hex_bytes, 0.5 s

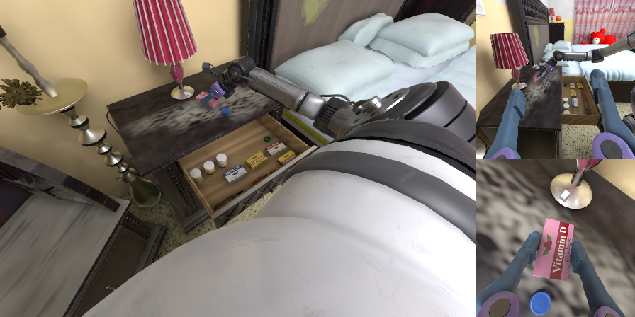R -119 449 636, -63 70 33, 47 0 88, 45. L -412 191 230, 76 7 64, 64 -23 -73, 100. Camera 649, 0 81 59, 100 0 0

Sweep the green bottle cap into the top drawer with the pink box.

80C7F28138008008008F58008008017FF800800000
